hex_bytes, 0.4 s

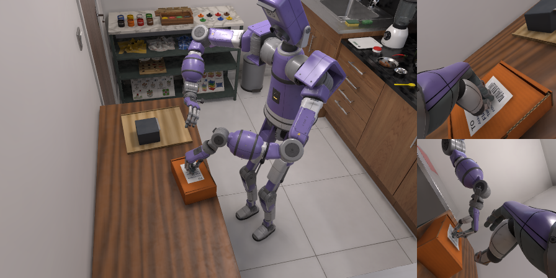R -66 1000 1191, -26 61 -75, 40 -64 -65, 59, tips 15 10 124, 21 84 126, 4 84 125, -12 85 121. L -44 1105 1011, -5 100 -1, 99 5 15, 0, tips 13 -41 121, 22 -48 125, 4 -48 125, -13 -51 122. Base. Camera 2030, 2 67 74, 100 -2 0

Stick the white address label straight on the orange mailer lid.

80080080080080080061C8008008008008008008008008008008008009267C4816800800800FFF8008008008008008008028027F4800800800800800800
